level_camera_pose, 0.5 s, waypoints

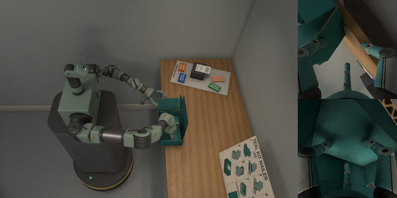R 159 1481 750, 21 96 16, -13 -14 98, 82, tips 0 -49 147, 43 24 146, -42 24 147. L 96 1462 983, 82 31 -49, -26 95 17, 87, tips 0 47 146, 54 -32 142, -40 -23 146. Base. Camera 2356, 0 82 57, 100 0 0
R540870438521596516487486598082t500500500i500500500m500500500 L524865496582531451474595517087t500500500i500500500m500500500 B500500500

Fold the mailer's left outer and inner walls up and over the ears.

R540872437522596517486486598085t500499501i506498501m500501499 L530850491548547426474588540078i487507505
